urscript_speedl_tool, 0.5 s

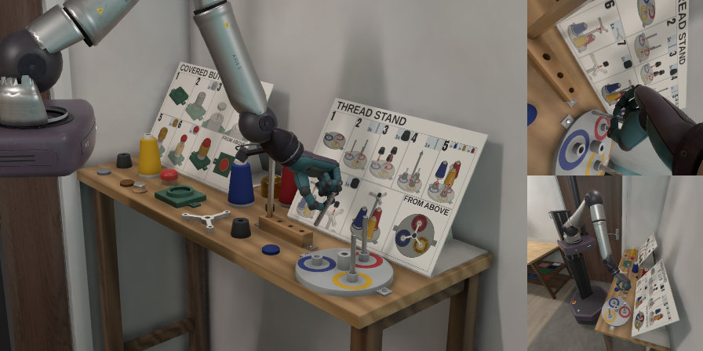R 129 572 1466, 36 87 -34, 67 1 74, 0, tips 17 35 107, 19 55 108, 6 44 65, -10 42 57, -22 41 52. Base. Camera 674, 0 32 95, 100 0 0

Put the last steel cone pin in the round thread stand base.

speedl(in_tool([-0.010, -0.030, -0.003, 0.03, -0.23, 0.05]), a=5)
rq_move(255)
set_thumb([0.000, 0.000, 0.000])
set_index([0.000, 0.000, 0.000])
set_middle([0.000, 0.000, 0.000])
set_ring([0.000, 0.000, 0.000])
set_little([0.000, 0.000, 0.000])
set_base([0.000, 0.000, 0.000])
